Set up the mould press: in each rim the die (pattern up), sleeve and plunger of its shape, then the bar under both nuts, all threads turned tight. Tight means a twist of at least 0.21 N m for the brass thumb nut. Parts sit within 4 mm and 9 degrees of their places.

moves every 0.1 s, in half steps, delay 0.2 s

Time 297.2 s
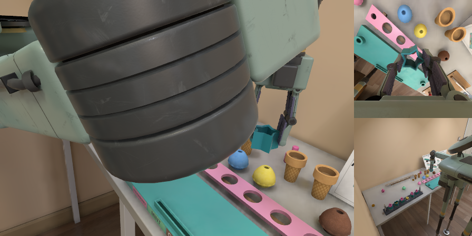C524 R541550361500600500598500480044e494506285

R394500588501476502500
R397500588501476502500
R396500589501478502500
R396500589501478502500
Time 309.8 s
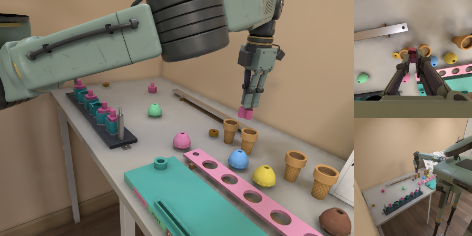C524 R550554415500600501538501407013e500502340

B492542500
B492539500
B492537500
B493533499
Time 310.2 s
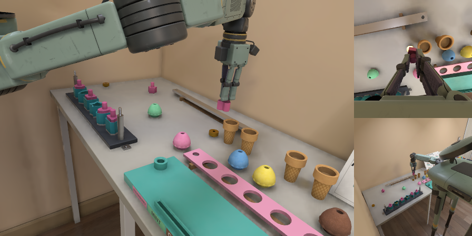C524 R536554428500600501538501407013e486502353

B494529499
B496524500
B497518500
B498512500
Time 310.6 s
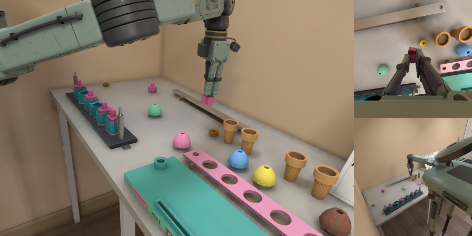C524 R526554438500600501538501407013e476502363

B498506500
hold
hold
hold
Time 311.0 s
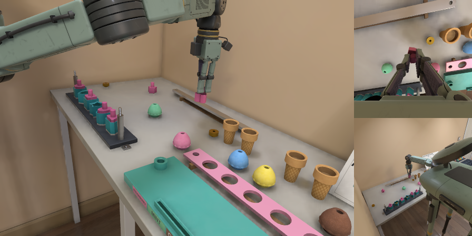C524 R522555442500600501538501407013e472502367

hold
hold
R486498504500490500500
R470498509500478500500
